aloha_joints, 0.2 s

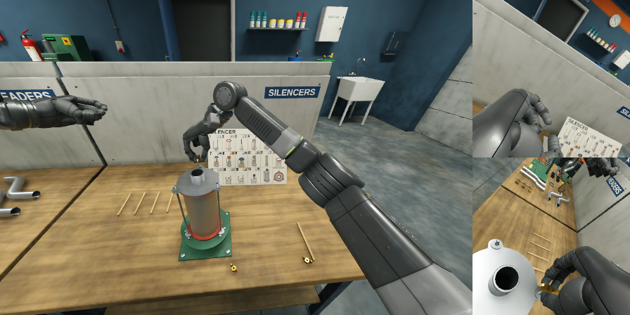R joints 89 4 -55 62 82 -83 -22, 556 74 324, 1 0 -100, 26 97 0, 6, tips 15 37 124, 24 57 125, 6 58 125, -10 43 56, -22 42 51. L joints 61 45 -6 89 76 -72 61, 591 313 469, 32 -88 -34, -94 -34 0, 7, tips 18 -31 107, 18 -63 108, 7 -44 74, -10 -40 66, -22 -39 59. Torso joints 279. Base. Head -5 31. Camera 109 -5 627, 82 -8 -56, -9 -100 1
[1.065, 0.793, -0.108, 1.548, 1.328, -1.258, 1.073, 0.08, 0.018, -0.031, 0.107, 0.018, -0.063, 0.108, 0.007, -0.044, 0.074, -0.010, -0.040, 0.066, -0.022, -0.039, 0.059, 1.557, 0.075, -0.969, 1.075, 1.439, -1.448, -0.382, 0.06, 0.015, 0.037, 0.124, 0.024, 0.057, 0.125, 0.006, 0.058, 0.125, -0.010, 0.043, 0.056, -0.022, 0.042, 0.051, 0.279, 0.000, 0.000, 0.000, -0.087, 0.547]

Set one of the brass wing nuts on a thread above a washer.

[1.065, 0.793, -0.107, 1.548, 1.328, -1.258, 1.072, 0.08, 0.017, -0.031, 0.107, 0.019, -0.064, 0.108, 0.007, -0.044, 0.074, -0.010, -0.040, 0.066, -0.021, -0.040, 0.059, 1.547, 0.080, -0.970, 1.087, 1.436, -1.444, -0.379, 0.00, 0.017, 0.052, 0.119, 0.023, 0.050, 0.122, 0.005, 0.052, 0.122, -0.010, 0.043, 0.056, -0.021, 0.041, 0.051, 0.279, 0.000, 0.000, 0.000, -0.086, 0.547]
